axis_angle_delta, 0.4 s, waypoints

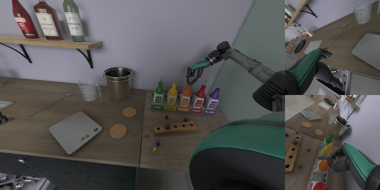R 392 -626 214, -6 11 -99, 80 60 2, 0, tips 16 38 124, 16 57 125, 6 45 62, -10 43 56, -22 42 51. L 572 207 154, 0 0 -100, -100 0 0, 96, tips 15 12 123, 21 -106 124, 4 -106 125, -13 -107 122, -28 -104 102. Base. Head -36 29. Camera 122 -53 473, 66 -51 -56, -58 -81 6

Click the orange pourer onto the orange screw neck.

right rotation: 0.08 -0.46 -0.89 0.1; gripper: 0.1; thumb: 0.0 1.1 -0.4; index: 0.1 -1.0 -0.4; middle: 0.0 0.0 0.0; ring: 0.0 0.0 0.0; little: 0.0 0.0 0.0
left position: 0.0 0.0 0.0; rotation: -0.25 -0.96 0.09 0.1
base: 0.0 0.0 0.0
